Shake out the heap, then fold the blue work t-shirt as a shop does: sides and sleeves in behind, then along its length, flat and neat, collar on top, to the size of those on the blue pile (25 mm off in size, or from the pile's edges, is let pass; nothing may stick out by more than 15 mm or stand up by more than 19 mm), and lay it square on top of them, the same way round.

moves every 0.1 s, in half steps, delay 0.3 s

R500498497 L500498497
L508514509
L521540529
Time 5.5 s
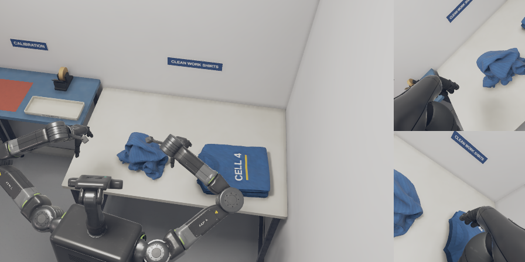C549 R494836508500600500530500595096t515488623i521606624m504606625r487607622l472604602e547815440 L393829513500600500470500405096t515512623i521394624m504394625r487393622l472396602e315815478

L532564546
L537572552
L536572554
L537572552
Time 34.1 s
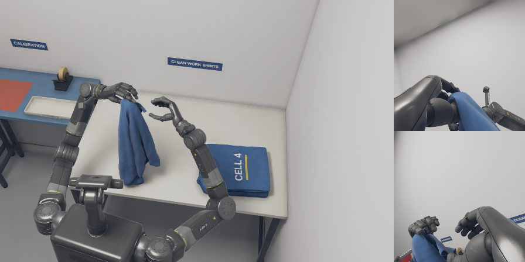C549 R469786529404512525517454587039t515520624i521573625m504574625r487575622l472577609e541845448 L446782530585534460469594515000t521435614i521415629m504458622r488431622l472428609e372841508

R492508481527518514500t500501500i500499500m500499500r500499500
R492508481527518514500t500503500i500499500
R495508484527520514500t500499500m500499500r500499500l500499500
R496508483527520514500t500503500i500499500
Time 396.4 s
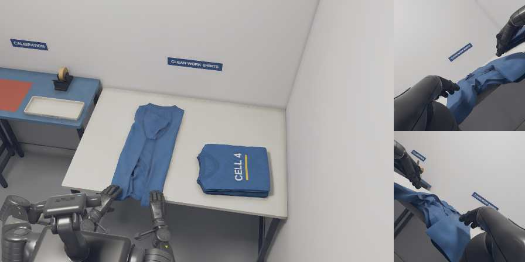C549 R466906486486570570487429569096t515490624i521603625m504603625r487604622l472602603e500879363 L421907492530570565470571437096t515509624i521397625m504397625r487396622l472399604e336845441

R507504531485500497500 L505502532488500504500
R504512517 L501512517493500503500
R501520504 L500520503
R497522497 L499524496
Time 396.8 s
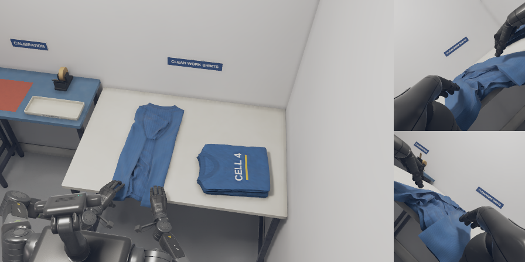C549 R467905491488576563486435575096t515490624i521602625m504603625r487604622l472602603e516873375 L423905497528576558467564431096t515509624i521397625m504397625r487396622l472399604e336841444

R499524496 L499524496
R500524497 L500524497
R499522496 L499522496e510510500
R497514490506500501500 L500514490504500499500e506508498
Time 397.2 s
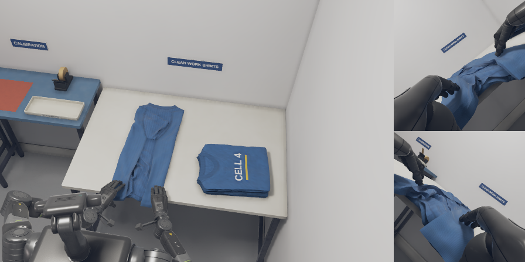C549 R468909493488579560486439578096t515490624i521602625m504603625r487604622l472602603e517873378 L423909499527579556466562429096t515509624i521397625m504397625r487396622l472399604e337841444

R496510483506500501500m500499501 L498508481506500498500
R495508478507500502500r501499500 L498506478507500497500
R498506478507500502500i500498501m500496501 L497506477507500497500
R497508477508500501500r501498500 L498506478507500497500i500503501m501502500
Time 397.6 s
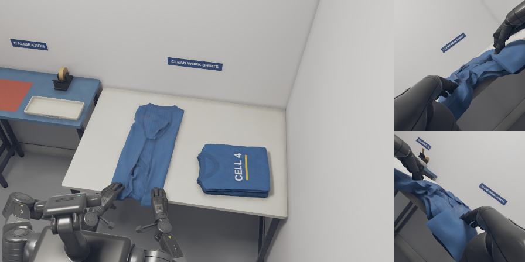C549 R468912493488578562486437577096t515490624i521604625m504605625r487605622l472602603e512875376 L423912498527578557467563429096t515509624i521395625m504396625r487396622l472399604e339843444

R498508478508500501500i501497501m500496501 L498504478506500498500
R496508480507500502500m500496501 L498504478506500498500i500504501
R496508480506500501500i501496501m500495501 L498506478506500498500
R498508478506500501500i500496501 L498506478507500497500i500504501
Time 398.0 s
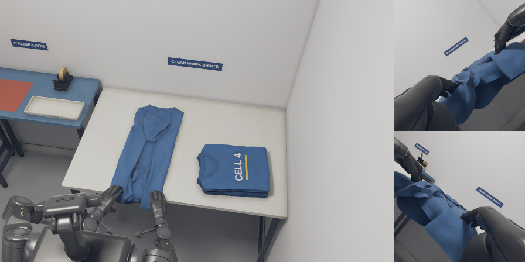C549 R467912489487574566487433573096t515490624i521605624m504605625r488604621l472602603e503878368 L422913494529574561468567433096t515509624i521395624m504396625r487396622l472399604e339846441

R499508480506500501500e426502472 L501506482506500498500
R500508487m500495500r500499501 Li499505502m500502501
hold
Ri500496501r499499501
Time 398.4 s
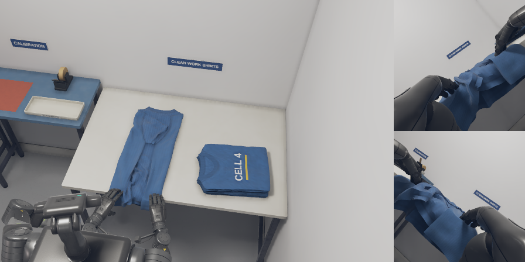C549 R466913485486570570487429569096t515490624i521604625m504605625r488604621l472602603e490880361 L422913490530570565470571437096t515509624i521396624m504396625r487396622l472399604e339849439

Rm500495501r499499500 L500502500
hold
Li500505501
Lm499502500
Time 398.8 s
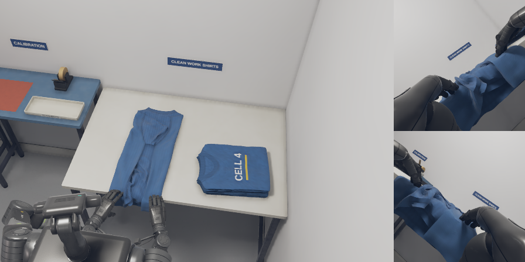C549 R466913484486569571487428568096t515490624i521603625m504604625r487604622l472602603e483880359 L422913489531569565470572437096t515509624i520396625m504397626r487396622l472399604e339849438

Li501504501
Rr500499500
Rm500495501
Lm500501500
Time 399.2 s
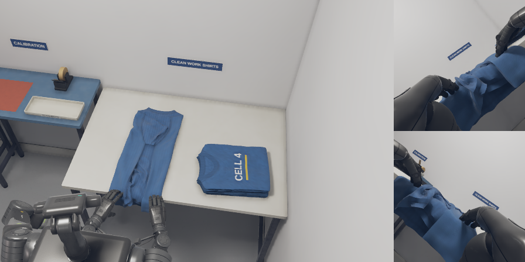C549 R466913484486569571487428568096t515490624i521603625m504604625r487604622l472602603e483880359 L422913489531569565470572437096t515509624i520397625m504397625r487396622l472399604e339849438

Ri500496501
Ri500495501
Ri500494502
Ri500493502r501500500
Ri500492502
hold
Ri499493502
Ri499492502 Li500504501
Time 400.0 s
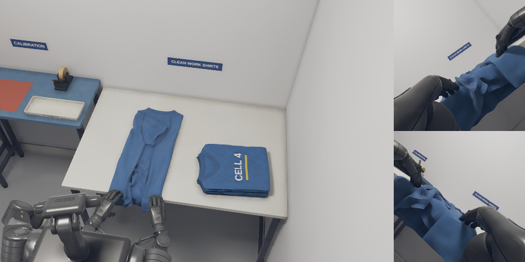C549 R466913484486569571487427568096t515490624i521601626m504603625r488604622l472602603e483880359 L422913489531569565470572437096t515509624i521397625m504397625r487396622l472399604e339849438

Li500505501m501501500
Rr499500500 Li500506501
Ri500493501 Li500506502
Ri500494501 Li500507502
Li500508502
Lm500501501
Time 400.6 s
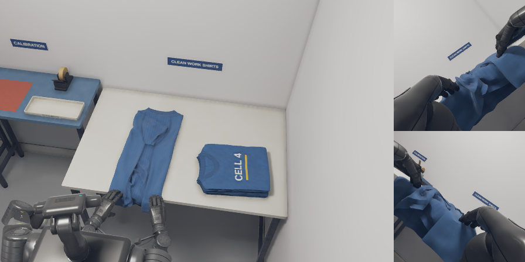C549 R466913484486569571487427567096t515490624i520600626m504603625r488604622l472602603e483880359 L422913489531569565470572437096t515509624i521398625m504397625r487396622l472399604e339849438

Ri500493501m500497500 Lm499501501
Ri500492502 Li499506501
Li499506501
Ri500491502 Li499506501
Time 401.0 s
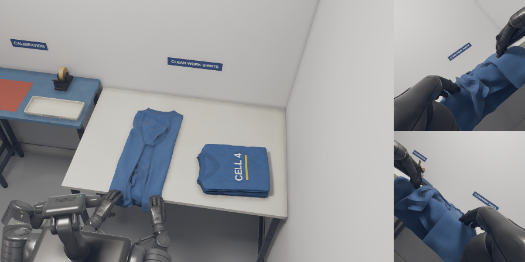C549 R466913484486569571487427567096t515490624i521600626m504603625r487604621l472602603e483880359 L422913489531569566471572438095t515509624i521401626m505397625r487396622l472399604e339849438

Rm500497501 Li500506501
Li500506502
Li500507502
Lm500501500
Li500506501
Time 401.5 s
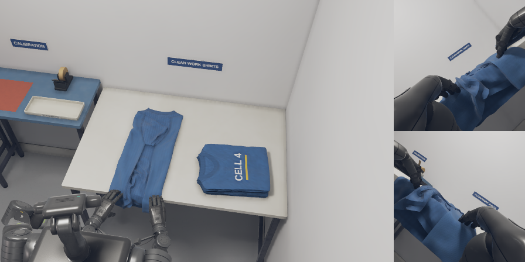C549 R466913484486569571487427567096t515490624i521599626m504603625r487604621l472602603e483880359 L422913489531569566470573438095t515509624i520402626m504397626r487396622l472399604e339849438

Ri500491501m500498500 Li500504501
Li500503500m499501500
Ri500491502 Li500502500
Ri500491502 Li500501500
Li500498499
Li500496499
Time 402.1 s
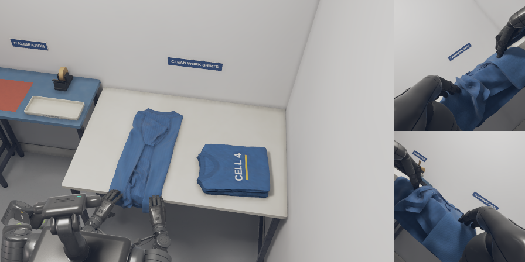C549 R466913484486569571487427567095t515490624i521598626m504603625r487604621l472602603e483880359 L422913489531569566470573438094t515509624i521403627m504397625r487396622l472399604e339849438

Li501494498
Li501494498m499500500
Rm500499501 Li501494498m500500501
L501504504i500493498m500500501
Li500493498m500501500
Li500494498m500501500
hold
